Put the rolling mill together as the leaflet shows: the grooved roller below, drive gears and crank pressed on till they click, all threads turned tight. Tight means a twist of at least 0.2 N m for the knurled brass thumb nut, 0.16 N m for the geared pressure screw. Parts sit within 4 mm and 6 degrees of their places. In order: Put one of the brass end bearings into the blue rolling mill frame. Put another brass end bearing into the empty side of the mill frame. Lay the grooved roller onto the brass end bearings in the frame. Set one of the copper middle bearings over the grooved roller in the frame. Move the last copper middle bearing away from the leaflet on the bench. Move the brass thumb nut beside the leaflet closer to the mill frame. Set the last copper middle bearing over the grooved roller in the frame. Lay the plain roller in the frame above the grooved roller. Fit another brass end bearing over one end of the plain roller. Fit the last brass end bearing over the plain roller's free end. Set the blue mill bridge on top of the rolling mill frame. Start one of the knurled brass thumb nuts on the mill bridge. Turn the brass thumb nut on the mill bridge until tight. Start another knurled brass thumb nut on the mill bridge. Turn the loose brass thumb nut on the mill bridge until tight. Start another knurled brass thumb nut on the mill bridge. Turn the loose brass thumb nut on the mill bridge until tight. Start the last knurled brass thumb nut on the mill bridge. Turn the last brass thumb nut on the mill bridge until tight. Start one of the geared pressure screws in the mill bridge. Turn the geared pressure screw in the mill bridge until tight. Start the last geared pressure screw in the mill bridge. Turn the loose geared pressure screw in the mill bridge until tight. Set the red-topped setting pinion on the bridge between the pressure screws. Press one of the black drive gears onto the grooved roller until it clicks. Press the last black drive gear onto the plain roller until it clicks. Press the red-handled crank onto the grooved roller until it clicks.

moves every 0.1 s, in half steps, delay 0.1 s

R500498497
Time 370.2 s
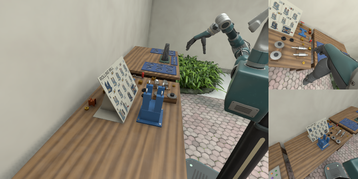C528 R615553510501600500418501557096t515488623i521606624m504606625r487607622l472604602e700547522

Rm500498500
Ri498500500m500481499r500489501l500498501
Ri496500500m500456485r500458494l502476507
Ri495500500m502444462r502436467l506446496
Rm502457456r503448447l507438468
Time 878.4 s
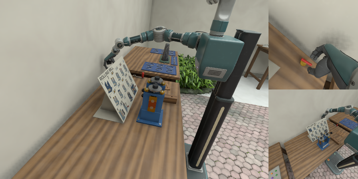C528 R461613547517598498402517510032t515523624i523570625m506570625r490540566l479539559e556538554

hold
R502498496
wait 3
R502516496
R499536496
R499548496
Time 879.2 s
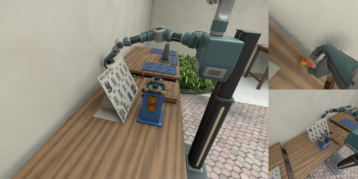C528 R461614547517598498402517510032t515523624i523570625m506570625r490540566l479539559e556539554

R500544497498500501500
R502536496
R503528497
R502518496
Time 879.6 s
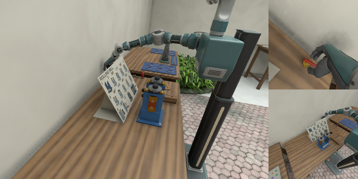C528 R460623547517599498402517510032t515523624i523570625m506570625r490540566l479539559e555544552

hold
R503498497
hold
hold
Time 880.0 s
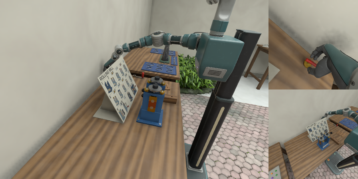C528 R460626547517599498402517510032t515523624i523570625m506570625r490540566l479539559e554546551

hold
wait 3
R504498499
hold
hold
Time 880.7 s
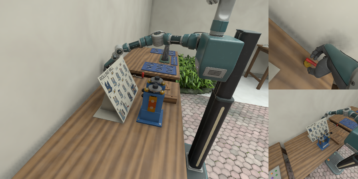C528 R461625547517599498402517510032t515523624i523570625m506570625r490540566l479539559e554546551

hold
Rt500505500i500496500m500495500
hold
Rt500505500i500496500m500495500
Rt500504500i500496500m500495500
